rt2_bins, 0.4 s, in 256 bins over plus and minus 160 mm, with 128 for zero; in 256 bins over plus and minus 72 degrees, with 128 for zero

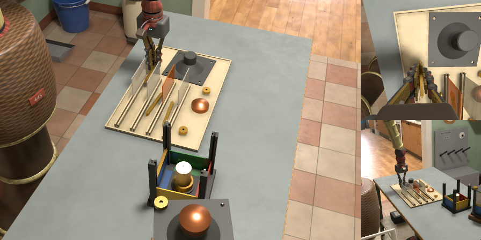R 421 328 54, 1 1 -100, 99 13 1, 8. Base. Camera 977 -569 881, -31 62 -72, 88 47 2

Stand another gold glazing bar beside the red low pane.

0 138 118 196 127 128 128 255 128 128 128
